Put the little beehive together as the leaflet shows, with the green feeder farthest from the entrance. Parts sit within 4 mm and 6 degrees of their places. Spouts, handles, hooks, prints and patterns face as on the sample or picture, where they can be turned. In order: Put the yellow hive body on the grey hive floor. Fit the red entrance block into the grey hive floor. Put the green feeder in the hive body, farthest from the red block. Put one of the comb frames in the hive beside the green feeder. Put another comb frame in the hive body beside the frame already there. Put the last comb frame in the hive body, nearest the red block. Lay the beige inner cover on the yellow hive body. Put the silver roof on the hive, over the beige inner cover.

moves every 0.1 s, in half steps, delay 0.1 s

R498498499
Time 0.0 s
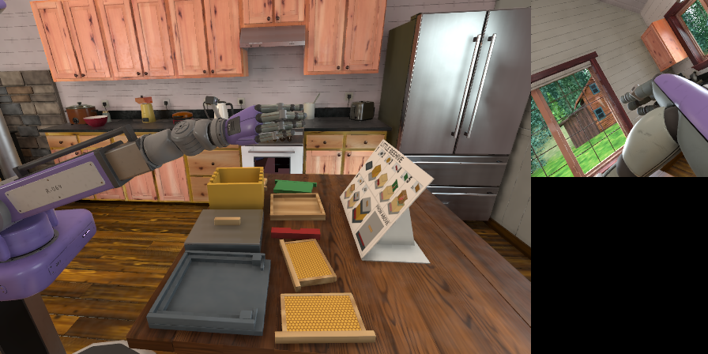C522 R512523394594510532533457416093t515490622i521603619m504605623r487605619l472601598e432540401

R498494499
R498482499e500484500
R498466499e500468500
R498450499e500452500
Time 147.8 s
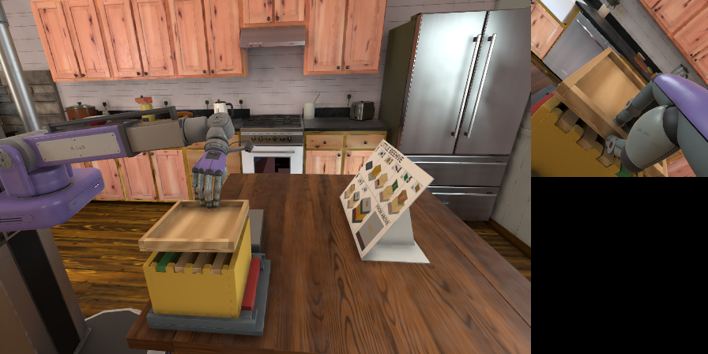C522 R467574397491595469499468405005t514537621i519557622m504556623r488557619l473554607e443537442

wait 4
R497498501
hold
R497498501
hold
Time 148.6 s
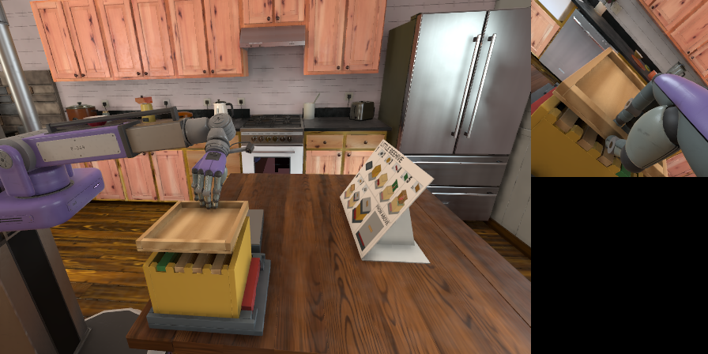C522 R467574397490594468498468405005t514537621i519557622m504556623r488557619l473554607e443538441

hold
R498510499503500502500
R501522498508498502500
R501524498511498502500
R499516497510500499500t501527486
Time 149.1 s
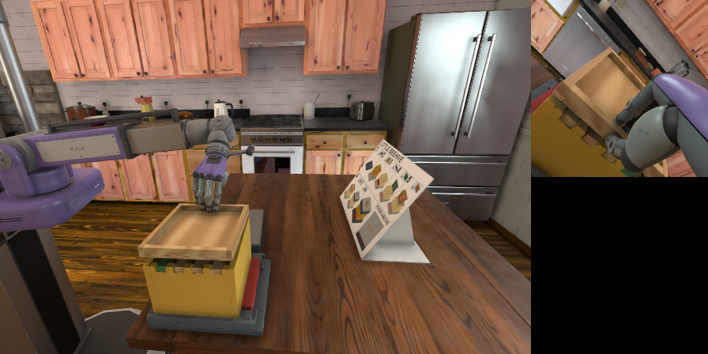C522 R467577397489595472499472404005t514537621i519557622m504556623r488557619l473554607e444539440

R498508499505500499500
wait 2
R498500499500500500500t501521491i500489497m500494497
Rt500507497i501496499m500498499r500499500
Rt500499500i500501500m500501500r500501500
Rl500501500
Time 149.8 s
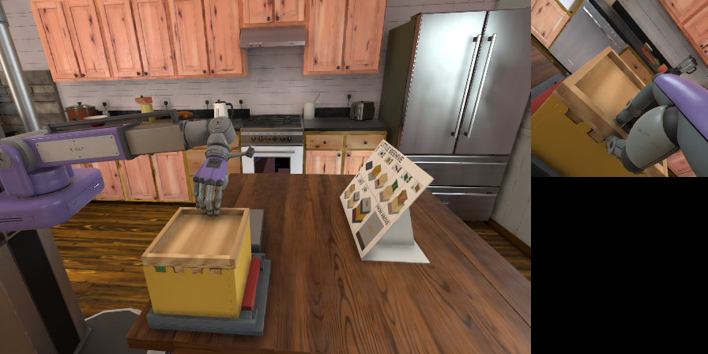C522 R467579397489596476499476403006t514536621i519557622m503557623r487557619l473554607e444539439

Ri499501500m500501500r500501500l500502500
R498498499t500499500m500501500r500501500
R498484499t500497500i500503501m500503500r500503500l499504500
R497468501t500493500i500507501m500508500r500508500l499508501
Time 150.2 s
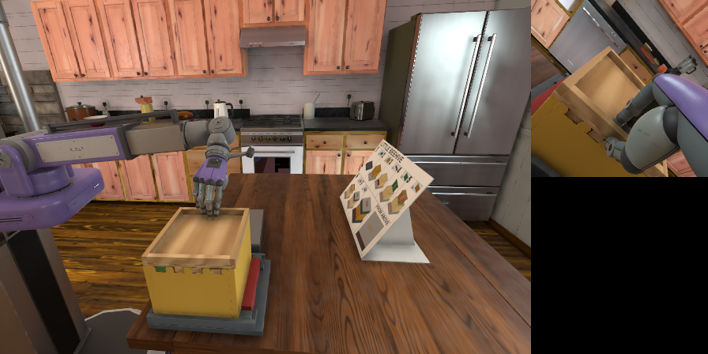C522 R467579397489596476499475403009t514534621i519559622m503558623r487558620l473555607e444539439

R499458513t501491501i501511501m500511500l499512501
R499462532500500496500t501500500i501501500m500502499r500502500l500506501
R498484557t501500501i502501500m501501500r500502500l500506500
R499508579500500493500t500498500i501502500m501503500r500505500l501506500
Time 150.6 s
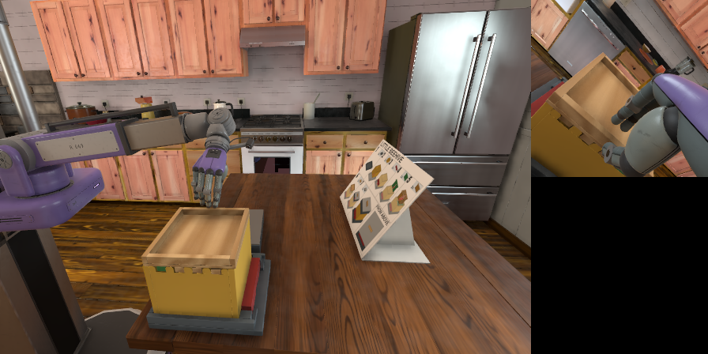C522 R467572400490596476499475403025t514527622i520567623m503567623r487565620l472565608e444534441

R499534586501502494500t500494500i501507500m500506500r500507500l501507500
R500554584503502495500l500506500
R500566577503500495500i500503500
R499570572503500495500m500501500
